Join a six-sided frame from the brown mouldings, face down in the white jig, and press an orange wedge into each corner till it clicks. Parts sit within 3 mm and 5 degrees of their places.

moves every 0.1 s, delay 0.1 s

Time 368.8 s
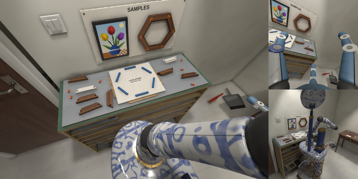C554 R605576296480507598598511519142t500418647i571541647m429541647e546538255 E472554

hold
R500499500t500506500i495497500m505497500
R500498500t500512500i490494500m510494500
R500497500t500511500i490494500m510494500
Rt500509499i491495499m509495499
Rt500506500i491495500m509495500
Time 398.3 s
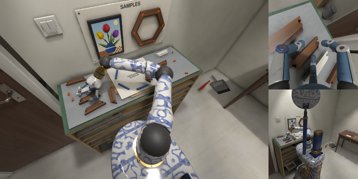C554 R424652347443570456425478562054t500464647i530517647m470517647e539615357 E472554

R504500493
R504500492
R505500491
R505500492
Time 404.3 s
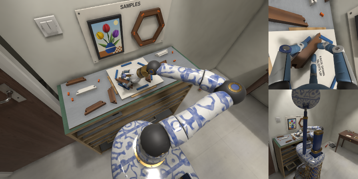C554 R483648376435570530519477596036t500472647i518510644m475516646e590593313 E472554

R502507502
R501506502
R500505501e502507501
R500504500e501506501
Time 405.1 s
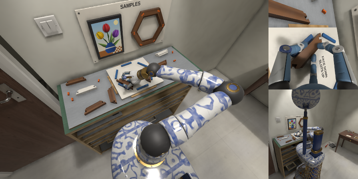C554 R483651377435570529519477596036t500473646i518510644m475516646e590595313 E472554

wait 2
Rt500502499m503495499
Rt500501500m501500500
Rt500499500i501501500m499500500
Rt500498500i502501500m499500499
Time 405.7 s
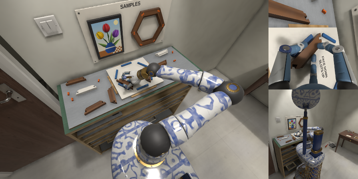C554 R483651377435570529519478596037t500473646i518510644m474517647e590595313 E472554

Rt500497500i503502500m498500499
Rt500496500i503502500
Rt500491501i508505501m495502500
Rt500490501i508505502
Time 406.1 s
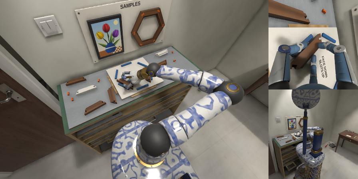C554 R483651377435570529519477596043t500471645i522513644m471518646e590595313 E472554

Rt500490502i507504502m497500501
Rt500491501i504502501
R499497499t500491502
R499490499t500491502i502501500
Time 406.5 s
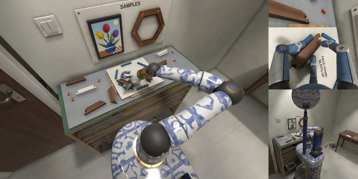C554 R483651377435570529519477596053t500466646i529517646m469519647e590595313 E472554

R500483499t500497501m500499500
R500479500t500504500m502499500
R500481500t500505499
R500487500t500504499
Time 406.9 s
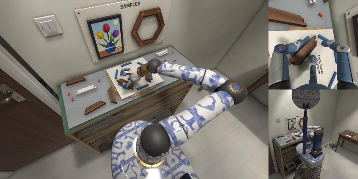C554 R483644377436571529519477596057t500462647i530517646m469518647e590592312 E472554

R500493500
Rt500501500
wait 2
B500499500
B499495500
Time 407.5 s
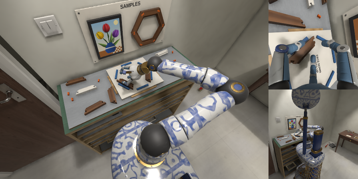C554 R483641377435570529519477596054t500465647i530518646m470517647e590591312 E472554

B498490500
B498484500
B497478500
B497474500
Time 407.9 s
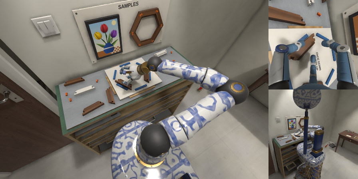C554 R483641377435570530519477596054t500465647i530518646m470517647e590591312 E472554

B496470500
B495465500
B494461500
B494457500
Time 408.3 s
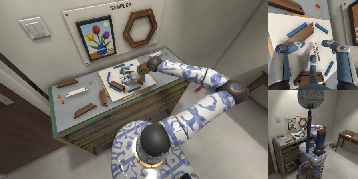C554 R483641377436571529519477596054t500465647i530518646m470517647e590591312 E472554

B494455500
B494453499
R500499500 B493451499
B493450500
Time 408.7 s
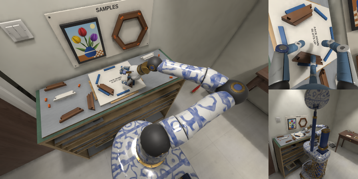C554 R483641377435570529519477596054t500465647i530518646m470517647e592591312 E472554

B493450500
B493450500
B493450500
R500500500 B493451500
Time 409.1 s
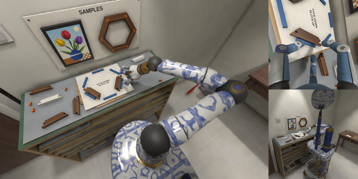C554 R483641377435570529519477596054t500465647i530518646m470517647e590591311 E472554

B494454500
B494457500
B495459500
B495463500
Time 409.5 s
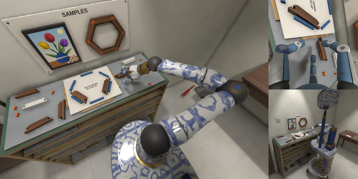C554 R483641377435570529519477596054t500465647i530518646m470517647e592591312 E472554

B495467499
B496471499
B497476500
B497481500
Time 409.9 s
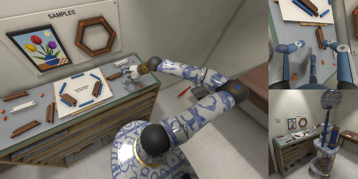C554 R483641377435570529519477596054t500465647i530518646m470517647e589591312 E472554

B498486500
B499491500
hold
hold
